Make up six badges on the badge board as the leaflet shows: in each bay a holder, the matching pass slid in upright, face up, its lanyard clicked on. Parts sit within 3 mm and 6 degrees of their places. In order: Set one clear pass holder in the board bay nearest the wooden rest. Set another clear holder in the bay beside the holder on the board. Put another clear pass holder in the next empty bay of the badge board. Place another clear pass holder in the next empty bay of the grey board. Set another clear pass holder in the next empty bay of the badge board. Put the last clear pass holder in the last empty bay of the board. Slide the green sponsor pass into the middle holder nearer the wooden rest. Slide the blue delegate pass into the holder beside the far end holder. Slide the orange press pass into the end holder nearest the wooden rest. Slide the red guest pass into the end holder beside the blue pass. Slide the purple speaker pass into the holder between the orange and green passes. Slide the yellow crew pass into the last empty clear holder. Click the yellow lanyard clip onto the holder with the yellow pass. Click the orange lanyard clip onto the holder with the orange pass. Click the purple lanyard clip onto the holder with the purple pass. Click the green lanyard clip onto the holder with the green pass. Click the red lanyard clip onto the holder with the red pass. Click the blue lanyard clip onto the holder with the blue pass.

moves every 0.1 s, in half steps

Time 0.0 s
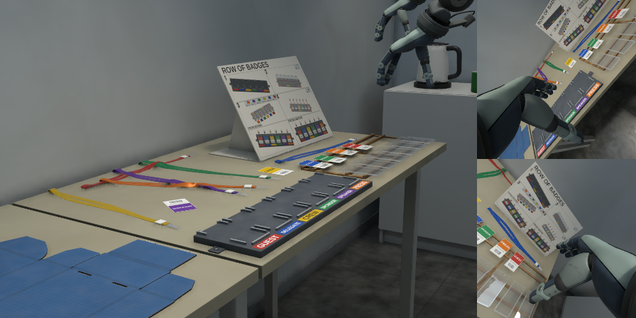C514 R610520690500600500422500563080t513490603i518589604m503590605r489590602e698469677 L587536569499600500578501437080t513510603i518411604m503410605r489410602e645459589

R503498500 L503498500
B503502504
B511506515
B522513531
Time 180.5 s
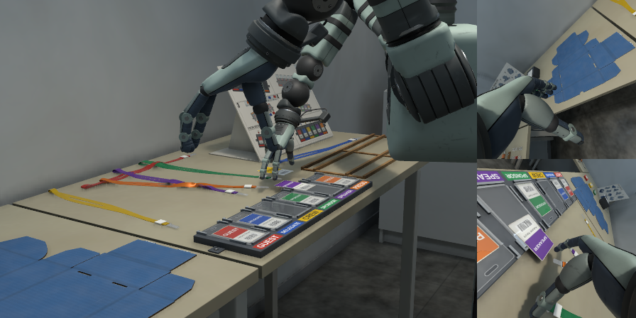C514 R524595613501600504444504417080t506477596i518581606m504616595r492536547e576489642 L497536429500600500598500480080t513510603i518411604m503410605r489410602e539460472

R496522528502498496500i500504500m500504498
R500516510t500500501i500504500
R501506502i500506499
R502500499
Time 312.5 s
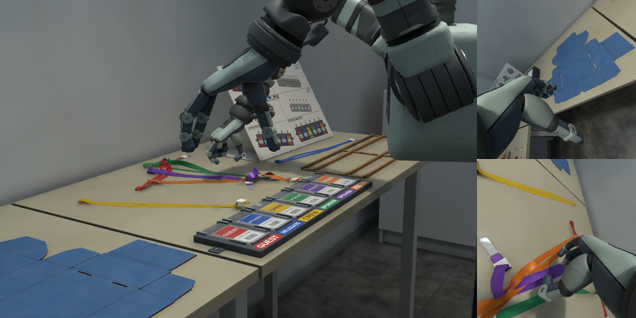C514 R493593625504600501408504462024t513514591i513563591m505537563r492534555e548486622 L497536429500600500598500480080t513510603i518411604m503410605r489410602e539459472

R590498488497464502500t501504500i501496500
R590498488497462502500i500498500
R590500488498464501500
R590500488498464501500t500501500
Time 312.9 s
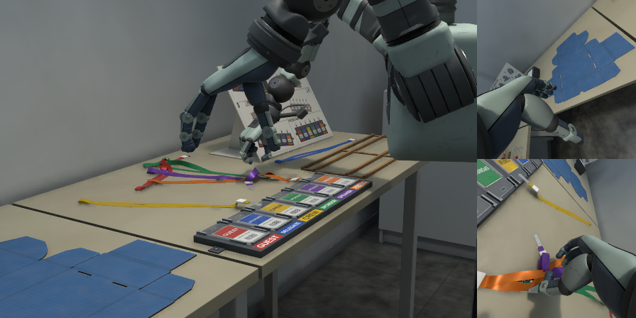C514 R512593623502600501421502439018t514518591i514560592m505537563r492534555e554484626 L497536429500600500598500480080t513510603i518411604m503410605r489410602e539460472

R592502487498464504500t499500499i500498499m500500499e529496519
R590506488498466504500t500505498i501494498m500500498r500500499
R577514490498474501500t500501500i500499500m500500499r500500501
R557518493500484500500i500502501
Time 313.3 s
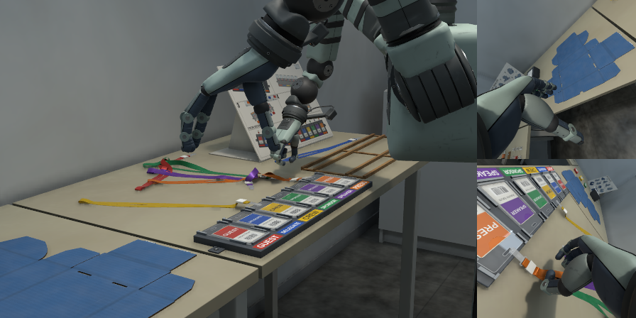C514 R530595620500600500437500422013t514521590i515556591m505537561r492534555e559483629 L497536429499600500598500480080t513510603i518411604m503410605r489410602e539460472

R529514496500492500500t500499501m500500501r500500501
Ri500502500
R502500499
hold
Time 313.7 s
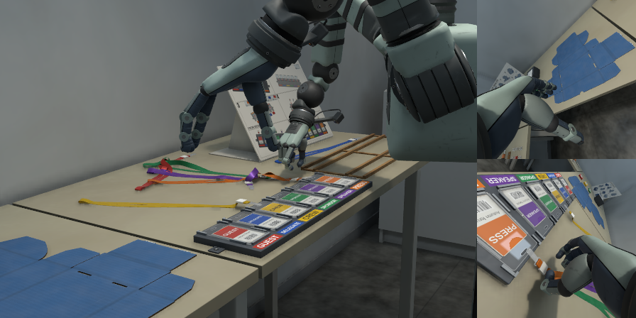C514 R533597620500600500440500420015t514520591i514559591m505537562r492534556e559484630 L497536429500600500598500480080t513510603i518411604m503410605r489410602e539460472

R502500499499500498500
R500504500494496489500
R497510500490492483500
R496514501486492478500
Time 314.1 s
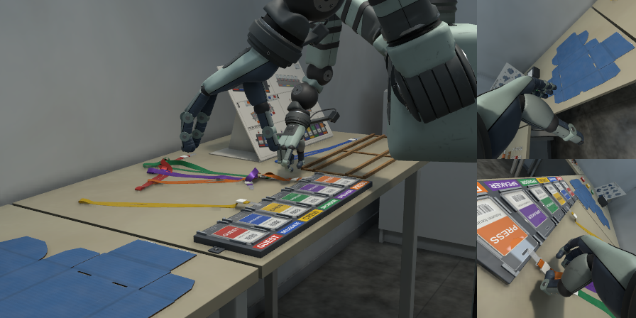C514 R533598620508600495443501418015t514520591i514559591m505537562r492534556e557486630 L497536429499600500598500480080t513510603i518411604m503410605r489410602e539460472

R497516500486492478500
R498516501486490478500
R498516501486490481500
R498516501492494489500
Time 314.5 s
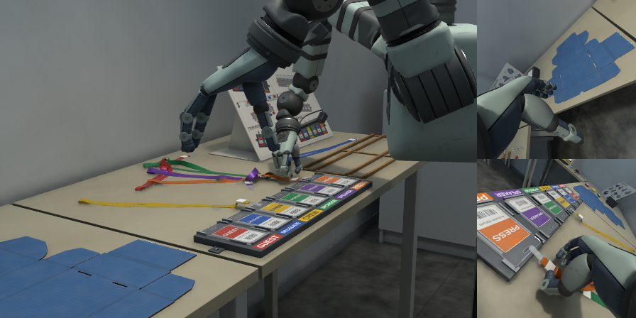C514 R533602620524596486449500414015t514520591i514559591m505537562r492534556e553494632 L497536429500600500598500480080t513510603i518411604m503410605r489410602e539460472

R502516499
R503512498
R502508499500500500500
hold
